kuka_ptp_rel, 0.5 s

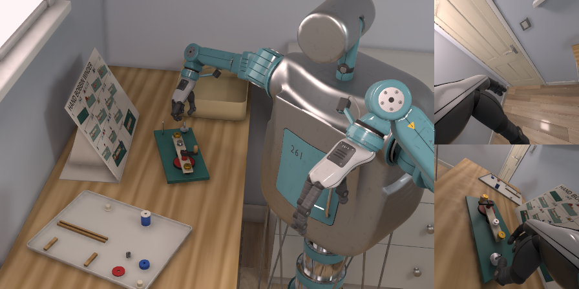R joints -49 40 74 50 100 -89 -95, -13 -673 76, -4 11 -99, 98 19 -2, 21, tips 17 22 107, 17 72 108, 6 44 74. L joints 107 55 -51 116 84 -111 54, 426 267 504, 0 0 -100, -100 0 0, 96, tips 15 12 123, 21 -106 124, 4 -106 125. Torso joints 343. Base. Camera 1133 766 1188, -56 -62 -55, -76 65 5

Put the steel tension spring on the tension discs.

R: PTP_REL {A1 -0.14, A2 -0.10, A3 0.16, A4 0.18, A5 0.02, A6 -0.08, A7 0.07}
R: GRIP(25.6)
R: SET_thumb({thumb_x 1.0, thumb_y -6.1, thumb_z 8.5})
R: SET_index({index_x 0.5, index_y 8.4, index_z 10.6})
R: SET_middle({middle_x -0.5, middle_y 0.5, middle_z 13.4})
L: PTP_REL {A1 -0.01, A2 0.07, A3 0.03, A4 0.03, A5 0.03, A6 0.01, A7 -0.02}
